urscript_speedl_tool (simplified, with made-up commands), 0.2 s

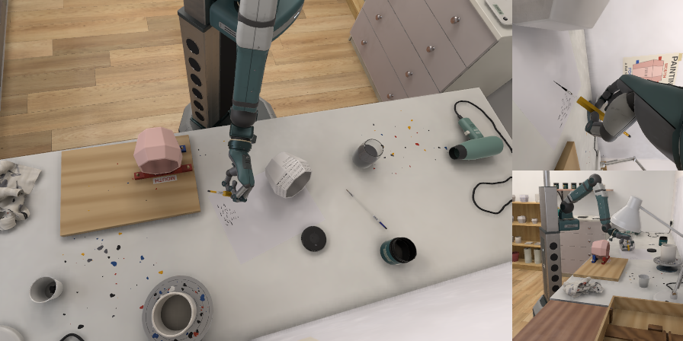R 19 815 261, -47 70 -53, 51 -28 -82, 3, tips 18 31 106, 19 55 108, 6 42 69. Base. Camera 891, 11 91 39, 99 -12 0

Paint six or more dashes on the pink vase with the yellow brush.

speedl(in_tool([0.007, -0.003, 0.008, 0.00, 0.00, 0.00]), a=5)
rq_move(251)
set_thumb([0.000, 0.000, 0.000])
set_index([0.000, 0.000, 0.000])
set_middle([0.000, 0.000, 0.000])
set_base([0.000, 0.000, 0.00])
